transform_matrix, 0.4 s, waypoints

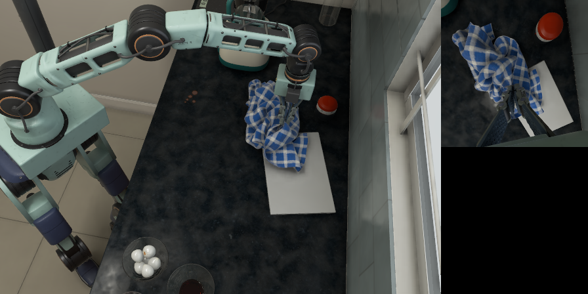R 481 505 98, 0 1 -100, 85 52 0, 2. Camera 818 -171 1029, -36 42 -83, 73 68 3
matrix: -0.520 0.854 -0.003 0.481 0.854 0.520 0.007 0.505 0.007 0.001 -1.000 0.098; gripper: 0.002

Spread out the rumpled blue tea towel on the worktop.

matrix: -0.434 0.901 -0.006 0.476 0.901 0.434 0.004 0.455 0.006 -0.004 -1.000 0.173; gripper: 0.000
